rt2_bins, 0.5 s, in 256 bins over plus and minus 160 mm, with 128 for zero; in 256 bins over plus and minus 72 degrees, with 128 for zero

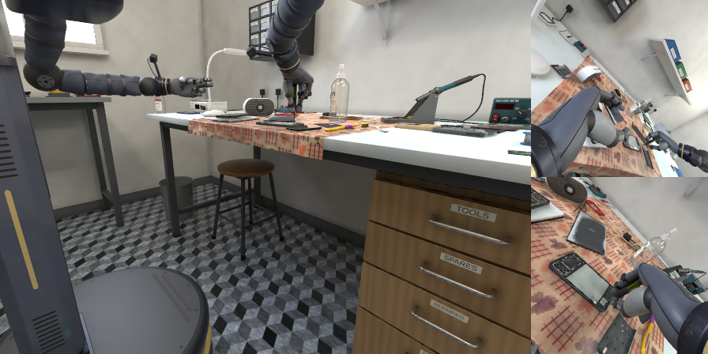R 572 -136 818, 14 6 -99, 94 30 15, 3, tips 15 37 124, 24 55 125, 6 55 125, -11 43 56, -22 42 51. L 470 230 905, 29 -96 0, -96 -29 0, 35, tips 15 -22 124, 24 -72 125, 6 -72 125, -10 -40 66, -22 -39 59. Base. Camera -69 -724 856, 63 72 -29, 75 -66 0

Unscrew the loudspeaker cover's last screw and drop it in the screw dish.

0 127 128 127 128 128 170 255 128 129 128 128 127 128 128 126 127 128 128 128 128 128 128 128 128 128 128 128 128 163 128 128 128 128 128 128 128 128 128 128 128 128 128 128 128 128 128 128
